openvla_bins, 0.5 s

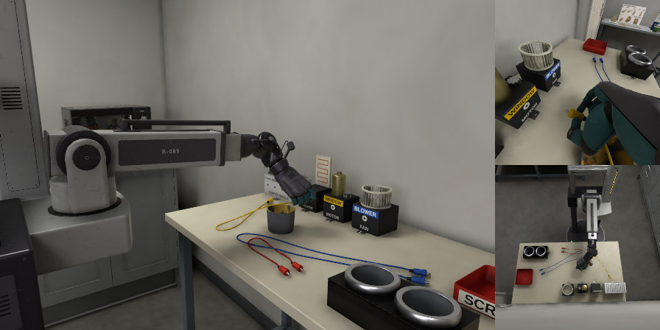R 186 122 1151, 31 78 54, 56 31 -77, 0, tips 18 36 104, 19 59 104, 7 33 70, -8 29 64, -17 31 57. Base. Camera 1297, -1 -98 -21

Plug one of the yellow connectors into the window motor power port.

130 132 127 128 129 129 0 128 125 130 127 132 130 128 128 128 128 128 128 128 128 128 128 128 128
